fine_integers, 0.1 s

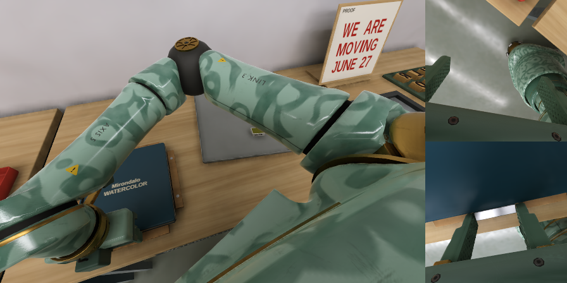R 312 76 32, 0 -1 -100, -38 -92 1, 50. L 324 404 193, 0 0 -100, 0 -100 0, 110. Base. Head -39 53. Camera 165 -47 431, 47 -38 -80, -63 -78 0
31235,7551,3225,30748,-6150,39,4986,32400,40350,19261,-31390,-10,-27,11000,0,0,0,-6812,9204

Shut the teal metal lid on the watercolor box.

31137,7557,2877,30722,-6128,-53,4562,32359,40333,19281,-31392,-10,-32,11000,-7,-7,0,-6782,9200
